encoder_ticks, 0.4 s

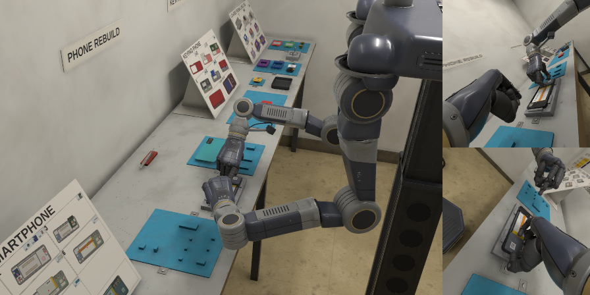R joints -7 11 3 82 37 -87 -88, 419 -69 22, 7 2 -100, 0 100 2, 26, tips 16 18 107, 16 74 108, 6 44 69, -10 40 61, -22 39 56. L joints 15 -4 9 82 86 -85 -102, 410 109 92, 35 -65 -68, -32 59 -74, 0, tips 21 -44 80, 17 -48 124, 6 -43 74, -10 -40 66, -22 -39 60. Torso joints 689. Base. Camera 120 1131 849, 24 -84 -49, -96 -28 2
1971,2177,2086,2979,2471,1060,1050,26,16,18,107,16,74,108,6,44,69,-10,40,61,-22,39,56,2216,2002,2153,2980,3029,1084,892,0,21,-44,80,17,-48,124,6,-43,74,-10,-40,66,-22,-39,60,689,0,0,2048

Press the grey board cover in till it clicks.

1971,2177,2086,2979,2471,1060,1050,31,16,15,107,16,78,107,6,44,72,-10,40,63,-22,39,58,2216,2002,2153,2980,3029,1084,892,0,21,-45,81,17,-47,124,6,-43,74,-10,-40,67,-22,-39,59,689,0,0,2048
